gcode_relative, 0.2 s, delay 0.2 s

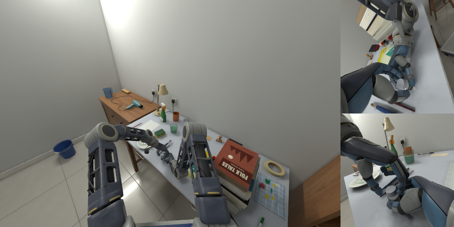R 702 26 17, 36 82 -45, 92 -40 -1, 20, tips 12 23 104, 20 56 105, 5 57 105, -9 36 47. L 703 29 43, 0 0 -100, 6 100 0, 34, tips 13 -16 104, 20 -62 105, 6 -62 105, -9 -34 55. Camera 151 -4 794, 83 -4 -56, -5 -100 0

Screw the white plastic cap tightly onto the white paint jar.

T1 G91 G1 X0.0 Y-0.1 Z0.0 A0.0 B0.0 C0.0 S5.7
T2 G91 G1 X0.0 Y-0.1 Z0.0 A0.0 B0.0 C0.0 S25.2
T2 M100 (thumb) -0.4 -1.9 0.0
T2 M100 (index) 0.0 1.9 0.0
T2 M100 (middle) 0.2 2.5 0.0
